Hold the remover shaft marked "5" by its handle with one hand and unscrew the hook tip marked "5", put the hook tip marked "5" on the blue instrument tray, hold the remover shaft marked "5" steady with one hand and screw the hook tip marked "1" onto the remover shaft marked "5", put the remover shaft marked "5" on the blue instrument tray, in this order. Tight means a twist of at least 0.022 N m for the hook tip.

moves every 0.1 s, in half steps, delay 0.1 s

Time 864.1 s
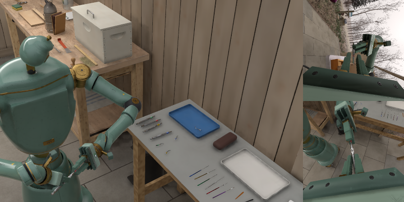C535 R420766491539575554590482460009e336741497 L425768503457493410489401513018e479766618

L499500502548510603500
L499498502549510601500
L499498502549508601500
L500498500549508601500
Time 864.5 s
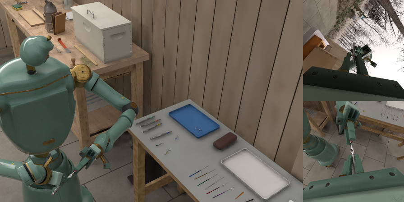C535 R420766491539575554590482460009e336741497 L425768503457493410560423478018e476772620

L499500502548508603500
L499498502548508603500
L499498502549510601500
L500500500549510601500
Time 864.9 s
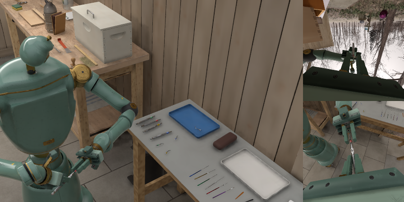C535 R420766491539575554590482460009e336741497 L425768503457493410591496458018e475773620

L500498500549508601500
L497498501549508601500
L499498502549510601500
L499500502549510601500
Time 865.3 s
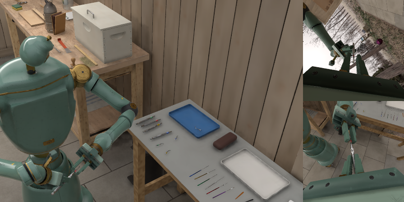C535 R420766491539575554590482460009e336741497 L425768503458493410562571466018e475774620

L500498500548508603500
L499498502548508603500
L499498502549510601500
L499500502546508595500
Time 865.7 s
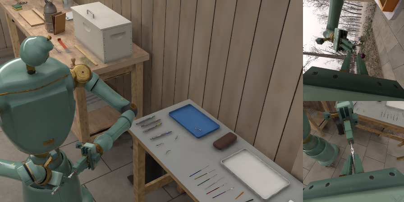C535 R420766491539575554590482460009e336741497 L425768503457493410492600497018e475774620

L500500500530504560500
L499498502510502522500
hold
hold
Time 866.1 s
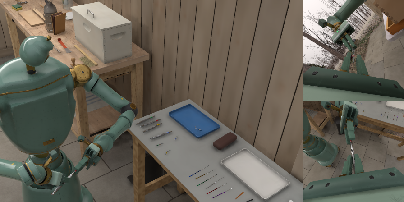C535 R420766491539575554590482460009e336741497 L425768503457493410465593510018e475774620

hold
L500500500500500500482
hold
hold
hold
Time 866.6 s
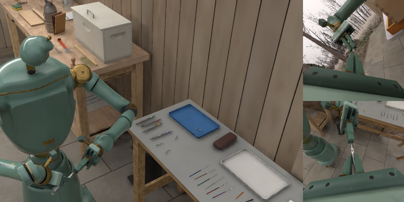C535 R420766491539575554590482460009e336741497 L425768503457493410465593510004e475774620

L497498501488498477500
L497498501471494436500
L499498502456492409500
L499498502451492399500
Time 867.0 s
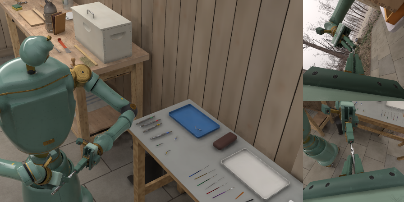C535 R420766491539575554590482460009e336741497 L425768503458493410503600491004e475774620

L499500502450492396500
L497500501450492396500
L497500501452492397500
L499498502451490399500
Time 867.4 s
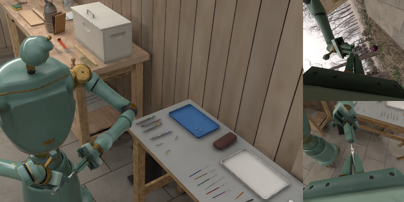C535 R420766491539575554590482460009e336741497 L425768503457493410569561462004e475774620

L500498500451490399500
L500500500451492399500
L500498500452492397500
L499500502450490396500
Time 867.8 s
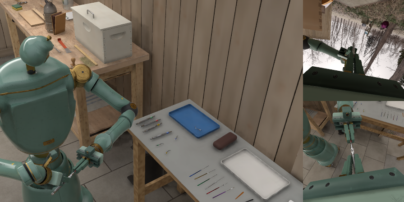C535 R420766491539575553590482460009e336741497 L425768503457493410589483459004e475773620

L499500502449490398500
L499500502451490399500e504490498
L500500500451490399500
L500498500450492396500e510478494
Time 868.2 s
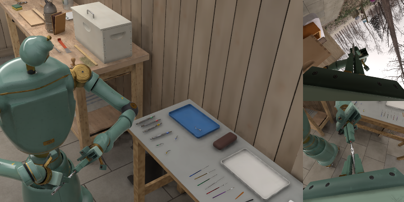C535 R420766491539575553590482460009e336741497 L425768503457492410551415483004e475772620

L500500500452492397500
L500498500451490399500
L498500499451490399500e520454486
L498500499450490396500
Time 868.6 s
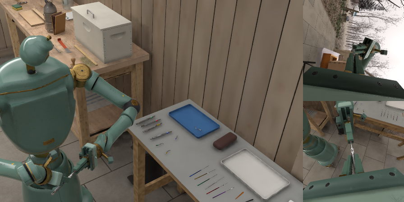C535 R420766491539575553590482460009e336741497 L425768503457493410478404518004e479765618

L498498499450492396500
L499498502452492397500e513460487
L499498502451492399500
L498500499449492398500
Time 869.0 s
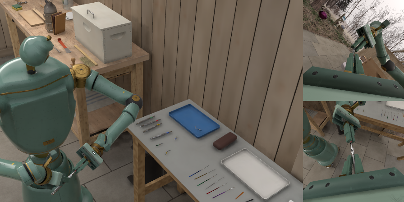C535 R420766491539575554590482460009e336741497 L425768503457493410420456541004e482756615

L498500499450492396500e505462484
L497498501450490396500
R499498502501500498500 L497498501452492397500
L497500501452492397500e503464483
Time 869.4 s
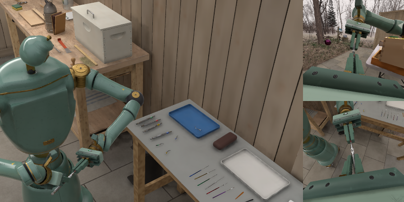C535 R420766491539575554590482460009e336741497 L425768503457493410415537537004e483749612

L498500499452492397500
L497500501450492396500
L497498501460494418500
L497498501481498458500
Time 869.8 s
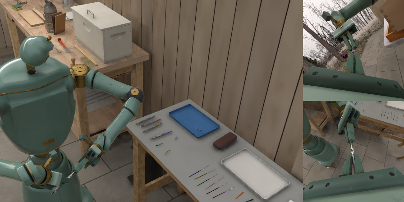C535 R420766491539575554590482460009e336741496 L425768503458493410461591511004e483743609

hold
hold
L497500501500500500514
hold
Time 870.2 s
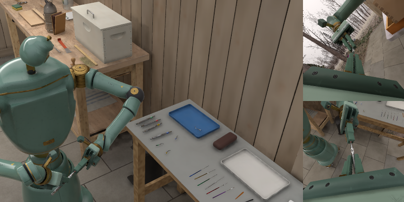C535 R420766491539575554590481460009e336741496 L425768503457493410466593509014e483742609

hold
R499498502
L500498500505500508500
L499498502521504543500e500508504
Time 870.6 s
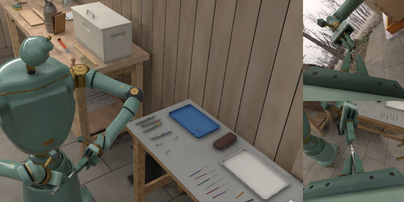C535 R420766491540574554590481460009e336741496 L425768503458494410464593511018e483743609

L499498502538506581500
L501500503546508599500
L501500503548508603500e499534513
L502498501551508602500
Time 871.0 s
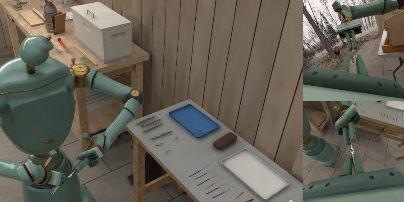C535 R420766491540574554590481460009e336741497 L425768503457493410418545535018e483748612

L497498501550510604500
L499498502548508603500e495534513
L501500503548508603500
L499498502548508603500
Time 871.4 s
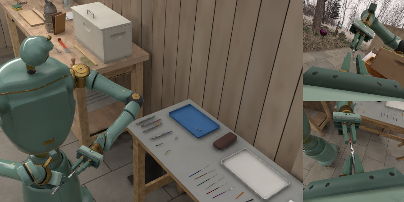C535 R420765491540574554590481460009e336741497 L425768503457493410417464543018e482755615

L499500502550508604500e493534512
L499498502550510604500
L502498501549510601500
L502498501551508602500e486540512
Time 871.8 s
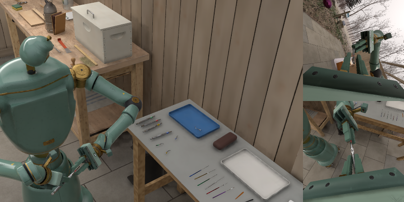C535 R420766491540574554590481460009e336741496 L425768503456493410471407521018e479764618

L499498502550508604500e485536510
L497498501548508603500
L499500502549508601500
L499498502549508601500
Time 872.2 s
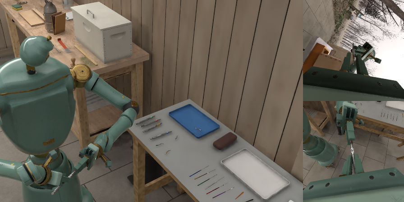C535 R420766491540574554590481460009e336741496 L425768503457493410545412486018e477771619

L499498502549508601500
L500498500548508603500
L500500500548508603500
L499500502549510601500
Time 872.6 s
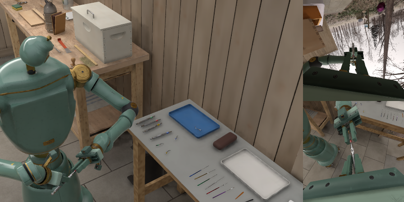C535 R420766491540574554590481460009e336741496 L425768503458493410588475461018e475773620

L499498502549510601500
L499498502549508601500
L499498502549508601500
L499498502549508601500
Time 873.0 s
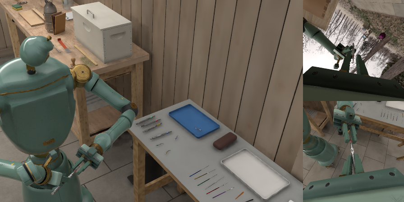C535 R420766491540574554590481460009e336741496 L425768503458493410574555461018e475773620

L500500500548508603500
L500500500548508603500
L499498502549510601500
L499498502549510601500
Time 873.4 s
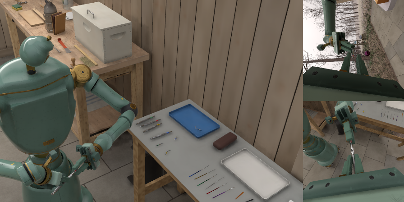C535 R420766491540574554590481460009e336741496 L425768503458494410510599488018e475774620

L499498502546508595500
L499500502529504561500
L499498502510502522500
hold
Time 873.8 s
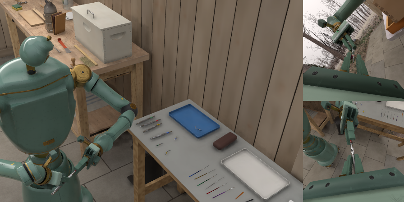C535 R420766491540574554590481460009e336741496 L425768503457494410465593510018e475774620

L500498500
hold
L499500502500500500482
L499500502
hold
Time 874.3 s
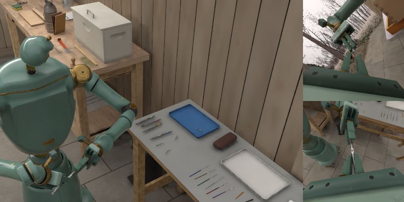C535 R420766491540574554590481460009e336741496 L425768503457494410465593510004e475774620

hold
L499498502495500492500
L499498502479496457500
L500498500462492419500
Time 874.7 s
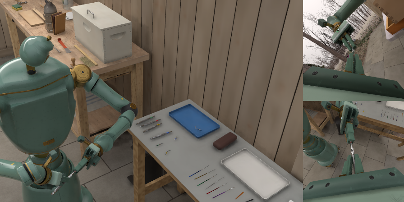C535 R420766491540574554590481460009e336741496 L425768503457493410470595507004e475774620

L497498501452492401500
L499498502451492399500
L499500502451492399500
L500500500452490397500
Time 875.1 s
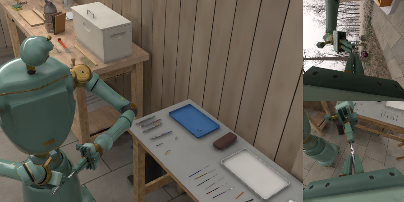C535 R420766491540574554590481460009e336741496 L425768503458493410540588475004e475774620

L500500500452490397500
L499498502450492396500
L499500502451492399500
L499500502451490399500
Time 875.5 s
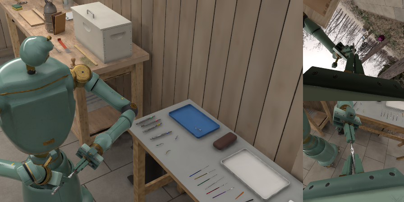C535 R420766491540574554590481460009e336741496 L425768503457493410587524457004e475773620

L498500499451490399500
L500500500450492396500
L500500500452492397500
L500500500451490399500
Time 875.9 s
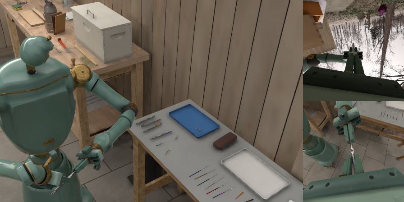C535 R420766491540575553589481460009e336741496 L425768503457492410576444468004e475773620

L499498502449490398500e507484497
L500500500451490399500e513474494
L500498500448490392500
L500500500448490392500
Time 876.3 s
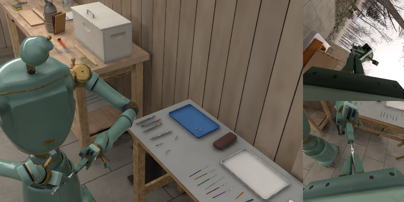C535 R420766491540575553590481460009e336741496 L425768503457492410517401501004e477769619

L500500500452492397500e520450486
L498500499452492397500
L498498499451490399500e514456485
L500500500451490399500
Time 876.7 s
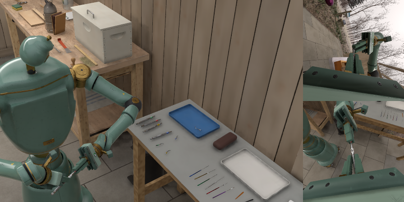C535 R420766491540575554590481460009e336741496 L425768503457493410444424533004e481759616

L500500500452492397500
L498500499452492397500
L497498501452492397500e505462484
L497498501451492399500
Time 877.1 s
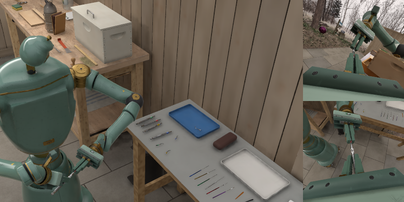C535 R420766491540575554590481460009e336741497 L425768503457493410410496543004e483752613

L497498501449492398500e503462483
L498500499450492396500
L498500499452492397500
L497500501455492403500
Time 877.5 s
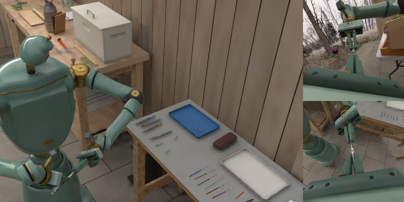C535 R420766491539575554590481460009e336741497 L425768503457493410435572526004e483745610

L497500501471494439500
L497500501489498475500
hold
hold
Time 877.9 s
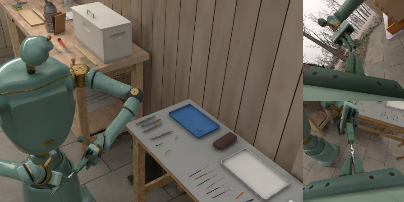C535 R420766491539575554590481460009e336741497 L425768503458493410466594509004e483743609

L497500501502500501514
Le499494495
hold
hold
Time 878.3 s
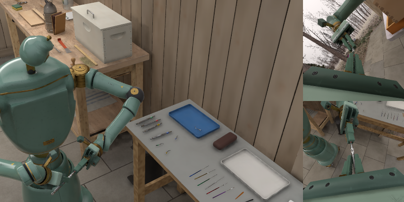C535 R420766491539575554590482460009e336741497 L425768503458494410466593509004e483742609

hold
hold
L500496500503502507500
L500496500519504539500
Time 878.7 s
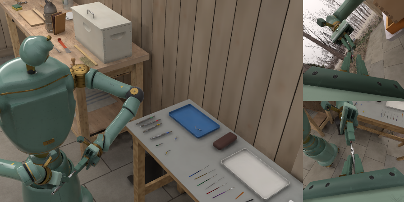C535 R420765491540574554590481460009e336741497 L425768503458494410465593510018e483742609

L499498502535506574500
L499500502544508594500e501530514
L501500503545508597500
L499498502547508598500
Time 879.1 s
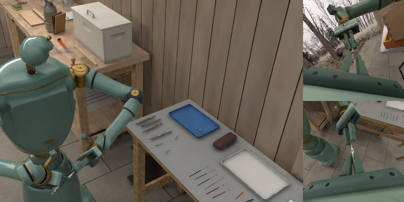C535 R420766491540574554590481460009e336741497 L425768503457494410425557532018e483748612

L499498502547508598500
L499498502547508598500e496528511
L502500501546508595500
L500500500546508595500
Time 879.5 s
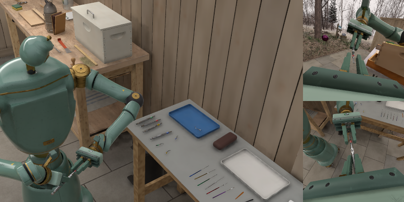C535 R420765491540574554590481460009e336741497 L425768503457493410412482544018e482755614

L499500502547508598500
L499498502547508598500
L501498503546508595500e491532511
L501498503548508596500
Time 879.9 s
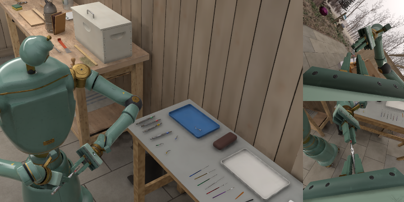C535 R420766491540574554590481460009e336741497 L425768503456493410451418530018e480762617

L499498502547508598500
L499498502545506597500
L500500500542506590500
L500498500527504556500
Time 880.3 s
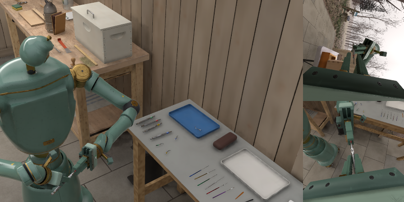C535 R420766491540574554590481460009e336741496 L425768503457493410518402499018e477771619

L499500502511502521500
hold
L499500502
hold
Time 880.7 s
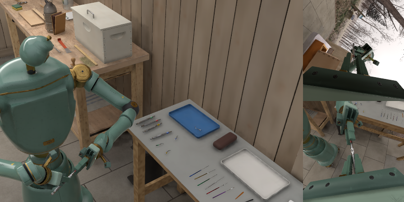C535 R420766491540574554590481460009e336741496 L425768503457493410535407491018e477770619

L500498500500500500482
hold
hold
hold
L499498502489498479500
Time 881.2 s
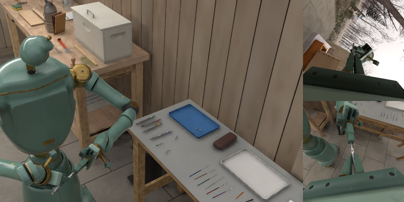C535 R420766491540574554590481460009e336741496 L425768503457493410535407491004e477770619

L499500502470496440500e507486497
L497500501459494413500
L497498501454492405500
L497498501454492405500
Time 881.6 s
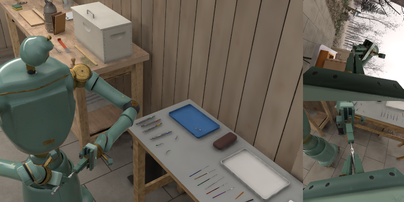C535 R420766491539575554590481460009e336741497 L425768503457493410491401512004e479765618

L497500501453492402500
L497500501453492402500e513458487
L497500501453492402500
L499498502455492403500
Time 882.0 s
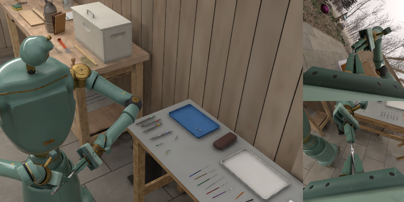C535 R420766491539575554590482460009e336741497 L425768503457493410430440538004e482757615

L497500501455492403500
L497500501453492402500
L498500499453492402500e505464484
L498500499456492402500
